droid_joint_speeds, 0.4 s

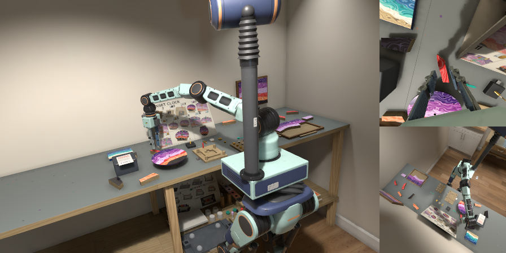R joints -14 71 41 40 -40 79 5, 645 308 67, -1 0 -100, 56 -83 0, 39. Torso joints 364. Base. Camera -757 628 648, 88 -35 -33, -40 -91 -11

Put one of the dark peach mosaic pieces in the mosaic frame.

[0.00, 0.00, 0.00, 0.01, 0.00, -0.01, 0.00, 0.72, 0.000, 0.000, 0.000, 0.000]
